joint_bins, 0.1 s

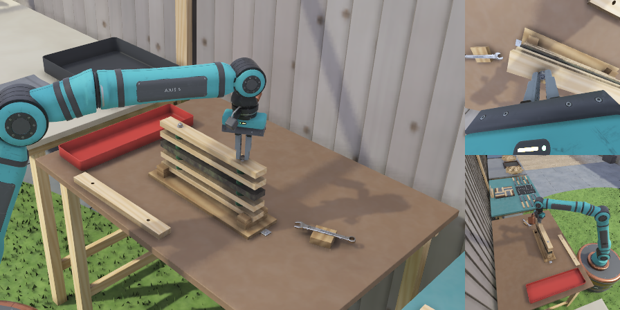R joints 41 17 73 0 90 -63, 636 -506 212, -1 0 -100, -36 93 0, 12. Camera -587 -1222 1052, 73 45 -51, 54 -84 3

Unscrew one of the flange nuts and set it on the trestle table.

128 129 127 128 130 86 17
